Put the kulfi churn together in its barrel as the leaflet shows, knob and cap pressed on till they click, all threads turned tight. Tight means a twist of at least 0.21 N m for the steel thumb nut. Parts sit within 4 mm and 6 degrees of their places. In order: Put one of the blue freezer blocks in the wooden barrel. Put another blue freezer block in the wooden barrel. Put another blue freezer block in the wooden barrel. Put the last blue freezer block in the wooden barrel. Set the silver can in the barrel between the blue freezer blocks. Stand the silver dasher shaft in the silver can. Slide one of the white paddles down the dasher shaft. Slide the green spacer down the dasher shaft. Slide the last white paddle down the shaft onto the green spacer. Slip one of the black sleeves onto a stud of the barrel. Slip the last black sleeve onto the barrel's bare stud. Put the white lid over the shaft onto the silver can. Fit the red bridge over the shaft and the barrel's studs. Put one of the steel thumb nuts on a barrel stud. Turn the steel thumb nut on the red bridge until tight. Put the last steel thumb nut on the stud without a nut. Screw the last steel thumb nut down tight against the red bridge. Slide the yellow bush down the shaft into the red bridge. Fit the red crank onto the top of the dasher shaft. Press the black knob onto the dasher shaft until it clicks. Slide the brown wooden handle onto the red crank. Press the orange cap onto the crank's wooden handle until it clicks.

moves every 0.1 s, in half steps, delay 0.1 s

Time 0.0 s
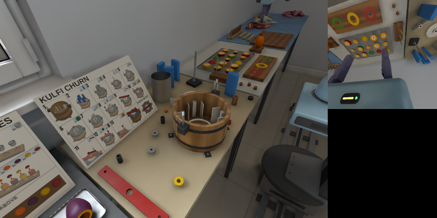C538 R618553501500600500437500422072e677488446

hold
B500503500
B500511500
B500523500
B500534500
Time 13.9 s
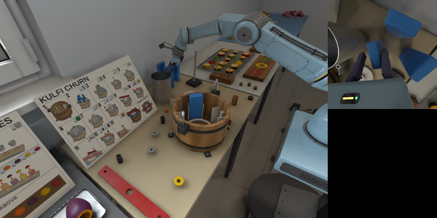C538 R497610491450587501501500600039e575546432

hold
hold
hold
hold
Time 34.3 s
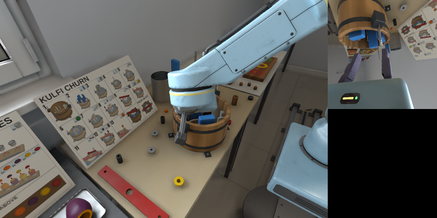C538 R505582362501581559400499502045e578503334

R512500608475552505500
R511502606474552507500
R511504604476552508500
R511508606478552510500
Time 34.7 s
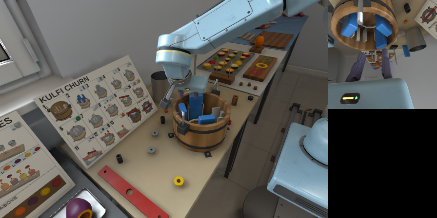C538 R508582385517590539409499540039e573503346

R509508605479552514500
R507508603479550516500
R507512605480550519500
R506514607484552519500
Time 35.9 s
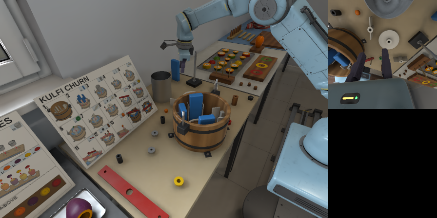C538 R512591455487599500504500600039e568518391

R503514613507552526500
R505514613510550524500
R505514615512552525500
R505512615512552523500
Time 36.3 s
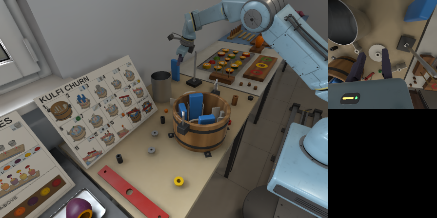C538 R513594480472595513542500591039e568525403

R504510609514548521500
R504510600515544517500
R504506576512532512500
R501504547509520508500
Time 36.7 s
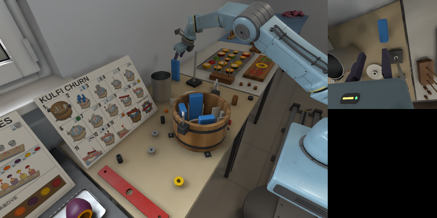C538 R515597503467589533571500571039e567536412

R500500520
R497500506
hold
hold
hold
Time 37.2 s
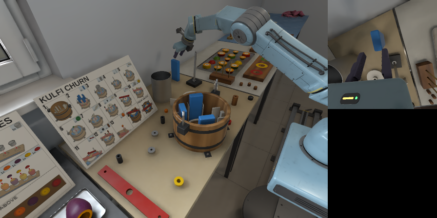C538 R515597507467587537574500567039e566540415

hold
R492522509
R485542517
R482554521
R484546519
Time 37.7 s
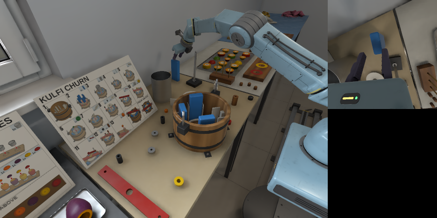C538 R513601509467587537574500567039e565544417

R487534514
R488522508
R492508500
hold
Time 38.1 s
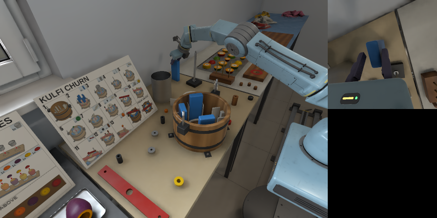C538 R510609512467587537574500567039e564553421

hold
R500500500500500500461
hold
hold
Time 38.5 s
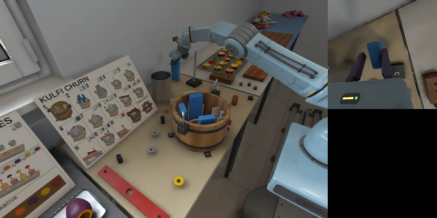C538 R510609512467587537574500567037e564553421

hold
hold
hold
hold
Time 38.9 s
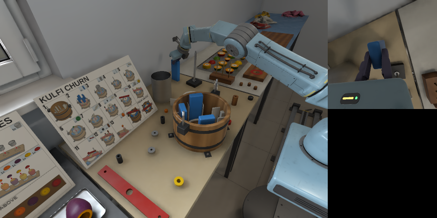C538 R510609512467587537574500567023e564553421

hold
R497484493500494500500
R495466485500482500500
R488456467500460500500
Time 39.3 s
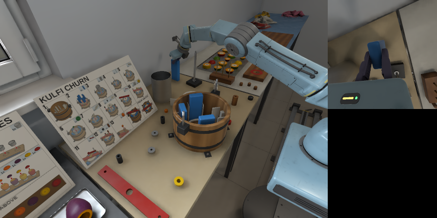C538 R509607511466587536572500570023e564552421

R483458452498440498500
R482458444498428498500
R482458442498426498500
R493460442498426498500
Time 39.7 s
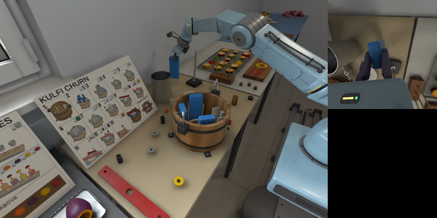C538 R506598500455588517534499594023e569545421

R503462440498426498500
R515464440498426498500
R524466439500426498500
R531472441500426498500
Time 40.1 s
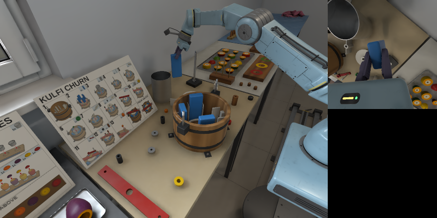C538 R507591487455589491479500598023e574542423

R537472442500426498500
R541476445500426498500
R545478445500426498500
R547478446500426498500
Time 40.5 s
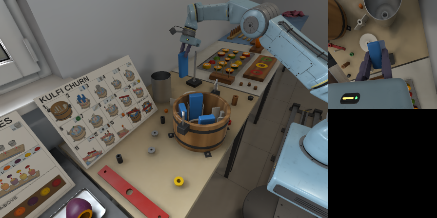C538 R515585475467589470431499572023e577537423

R548478448500426498500
R550480452502426498500
R552482453502426498500
R554482453500426498500
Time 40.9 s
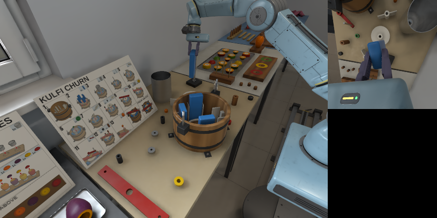C538 R526581464489590459403499525023e580531420

R553482455500426498500
R553480455500426498500
R553482457500426500500
R553482457500426500500
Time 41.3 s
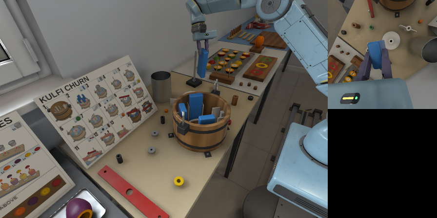C538 R537577454512590459405500470023e583522415

R553482457500424498500
R551480457500424498500
R550482459500426498500e537448456
R549482456500426498500e540448450
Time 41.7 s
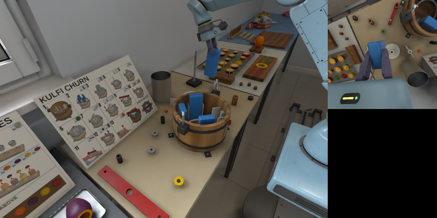C538 R548573445533590472435499424023e589512406

R543482455500426498500
R537484452500426498500
R534486449500426498500
R526488446500428498500
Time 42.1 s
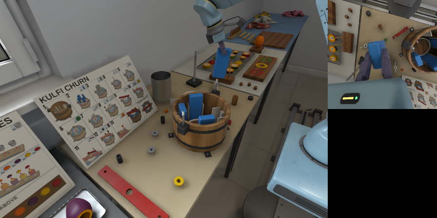C538 R558570435544590494486500401023e597501394

R519488442500428498500
R511492443500428498500
R503494440500426498500
R495498440502426498500
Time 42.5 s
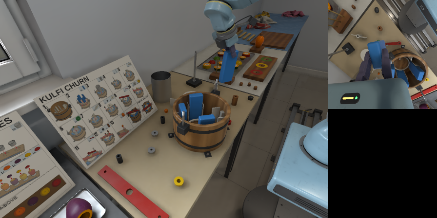C538 R561569423541589518541500409023e606492380

R487500441502428498500
R478502441502428498500
R474504444502428498500
R468504445502428498500
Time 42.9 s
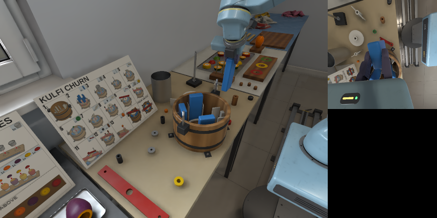C538 R558569410526588539583500444023e613488367

R463506446502428498500
R461508450502432500500
R464508455502440500500
R472506466502458500500
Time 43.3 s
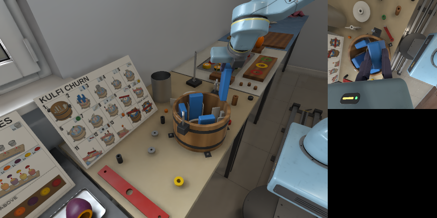C538 R550571398503587549600500494023e617486359

R480504478502476500500
R490502490500488500500
hold
R500500500
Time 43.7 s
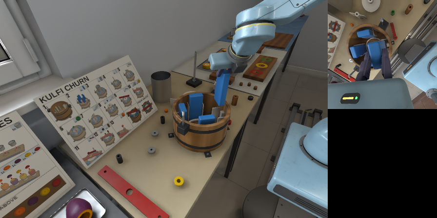C538 R546572394495587550599500511023e618486357

hold
hold
hold
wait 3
R502518498
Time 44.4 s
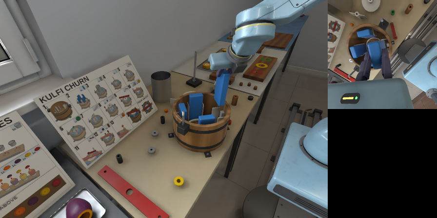C538 R546572394495587550599500511023e618486357

R502538498
R502550500498500502500
R502552500
R502544500
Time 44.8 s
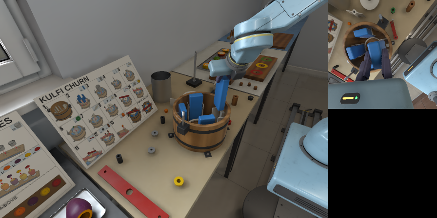C538 R546579394495587549599500511023e615487360

R500538500
R500542498
R500552500
R500558500e458518537
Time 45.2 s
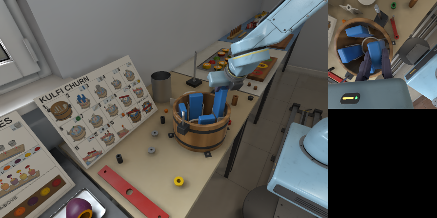C538 R546589394494587549599500511023e609488365

R500558500
R500548500
R500536498
R502528498
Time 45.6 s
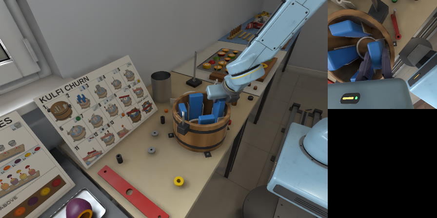C538 R546601394495587549599500511023e600492372

R500522500
R500512500
hold
hold
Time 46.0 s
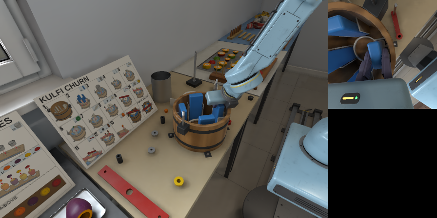C538 R547606394495587549599500511023e596494374

hold
R500500500500500500510
R500500500500500500508
hold
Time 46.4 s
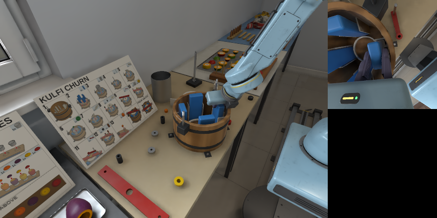C538 R547606394495587549599500511029e596494374

hold
hold
hold
R502484500
R504466501
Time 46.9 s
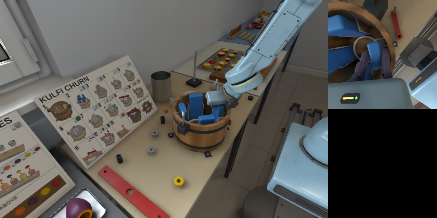C538 R547606394495587549599500511031e596494374

R502454502
R494452509500502500492
R479462527494508499500
R463476546488516498500
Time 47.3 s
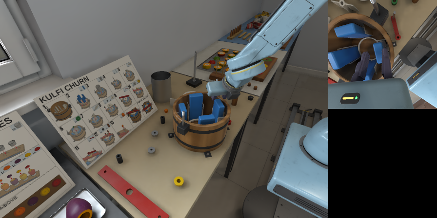C538 R546596395495587549600500510027e603491370

R449488566484524499500
R442492573482528501500
R437498576479530502500
R435500573481530503500
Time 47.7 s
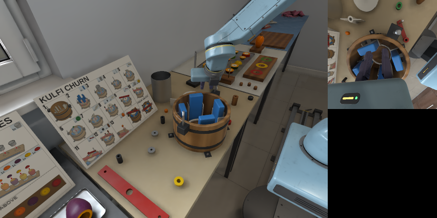C538 R534593410503593537600500491023e598495380

R435504575481532505500
R435506573480530507500
R433508575480530507500e456560571
R433506575480530507500e455566567
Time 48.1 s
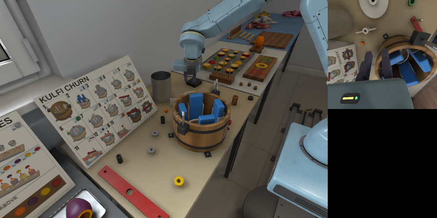C538 R520594426507597521595500468023e588505394

R433504575482532509500e454570559
R433502573484530509500
R436500569484528511500
R442500562486526510500
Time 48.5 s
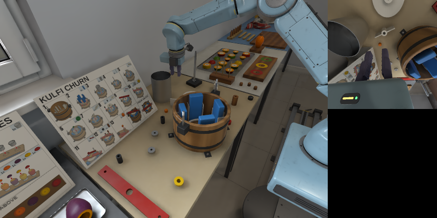C538 R506595442504600506585500447023e578520408

R459498545491518506500
R472500529495510505500
R487498514
hold
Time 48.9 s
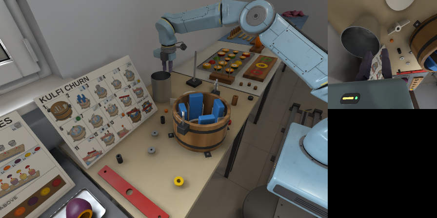C538 R498594451500600499578500438023e569533413

hold
hold
hold
R502518500
R502538500
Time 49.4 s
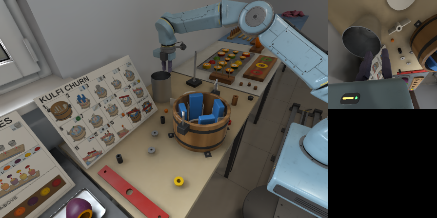C538 R497594451500600500578500438023e569534413

R502552500
R500556500
R500550500
R498538500
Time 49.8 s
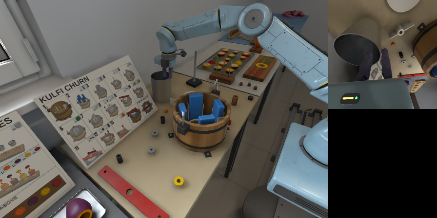C538 R498604451500600500578500438023e569537415

R498522502
R495512505
R495506505
hold
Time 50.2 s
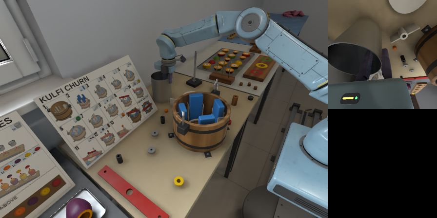C538 R497610452500600500578500438023e568539416

hold
R500500500500500500477
hold
hold
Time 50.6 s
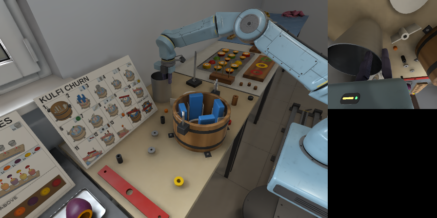C538 R497611452500600500578500438022e568540416

hold
hold
hold
hold
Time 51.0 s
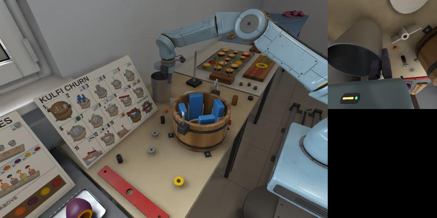C538 R497611452500600500578500438004e568540416

hold
R501478496
R502454488
R504424476
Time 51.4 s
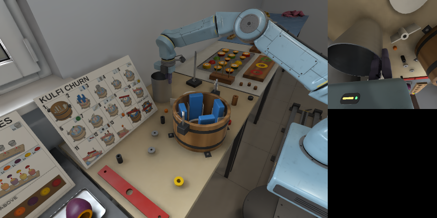C538 R497609451500600499578499438003e568539416

R509408463
R515402454
R520406449
R527418440e543432465
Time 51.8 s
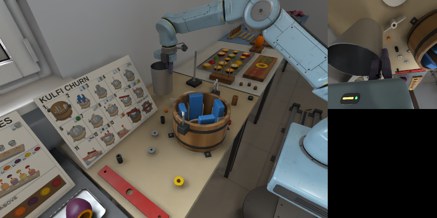C538 R499591444500600500578500438003e572528410

R535428431502500500500e552428463
R545438423e557426456
R550446418
R554456417
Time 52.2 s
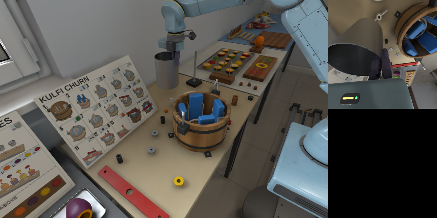C538 R506576429500600500578500438003e582512401

R555464415
R557472413
R559480411
R558490409
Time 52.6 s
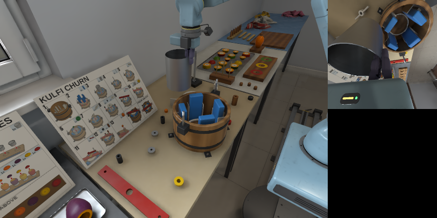C538 R518568411500600500578500437003e595499389

R555498411
R552506418
R548512426
R535512443
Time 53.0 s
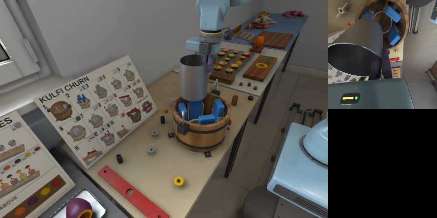C538 R531567391500600500578500438003e606491375

R521508465
R509504483
hold
hold
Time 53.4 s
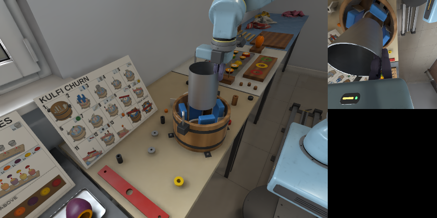C538 R536570383500600500578500437003e611489369

hold
hold
R500498502502500502500
hold
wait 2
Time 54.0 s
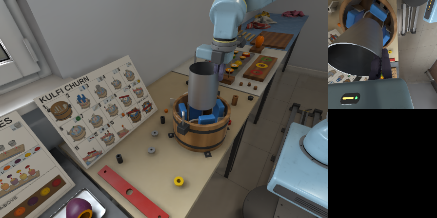C538 R536570383499600500578500437003e611488369

R498516500502500500500
R498538500
R498560500
R500572500
